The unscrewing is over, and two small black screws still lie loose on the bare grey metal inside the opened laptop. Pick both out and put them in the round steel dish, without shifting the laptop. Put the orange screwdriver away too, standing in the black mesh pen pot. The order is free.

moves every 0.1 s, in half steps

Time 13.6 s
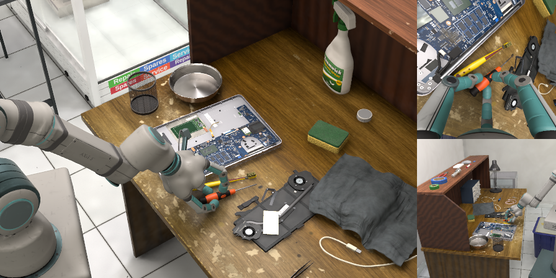C546 R493834528553583520569472433024t500480678i520512679m481512679e389704466

Rt500499501i498499500m500498500
Rt500507497i490494494m511492494
Rt500515492i481489487m520486487
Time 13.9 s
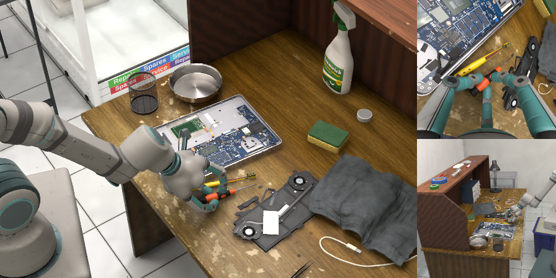C546 R493834528553583520569472433022t500481678i519511679m482512679e389704466

Rt500517490i478487485m523485484
R497510496t500516491i480489487m521486486
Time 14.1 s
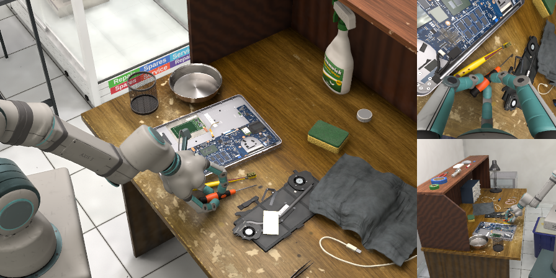C546 R493833528553582520568472433019t500482677i518509677m483512678e389704466

Ri480490487m521485485
Rt500517491i478489486m522483484
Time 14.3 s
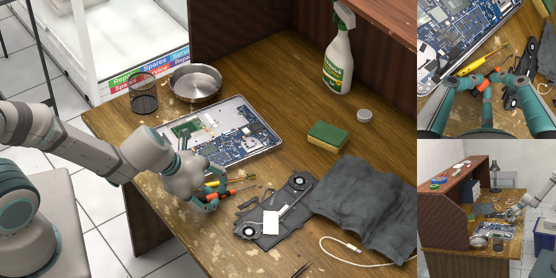C546 R493834528553582520568472433019t500483677i518510677m484512678e389705466

Rt500517490i477488485m523483483
R497502496
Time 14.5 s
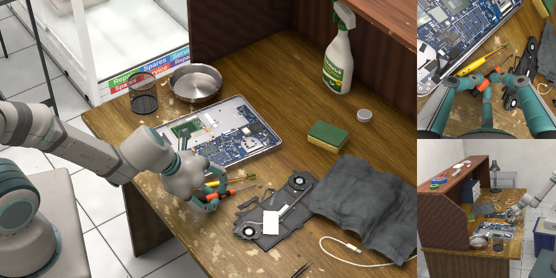C546 R493833528553582520568472433019t500483677i518509677m484512678e389705466

R497492496e508478507
R498476499e506466506
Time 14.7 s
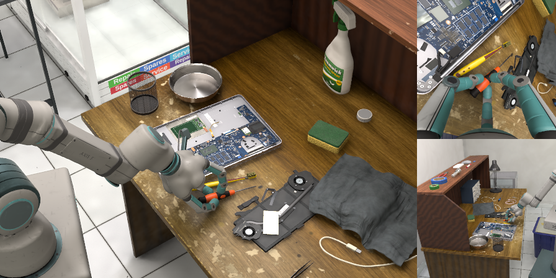C546 R493832528553583519569472433018t500483677i517509678m484512678e389703466

R500460500t500512493i484492490m517486488
R499440502499500502500t500511494i485493491m515486489
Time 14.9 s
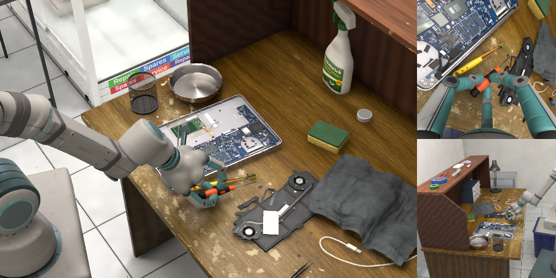C546 R492827528553583519569472433019t500482677i517509678m483512678e389699466

R499422502498500503500t500512494m516486489e498432499
R500426504498500508500t500515492i482492489m519485487e505432503
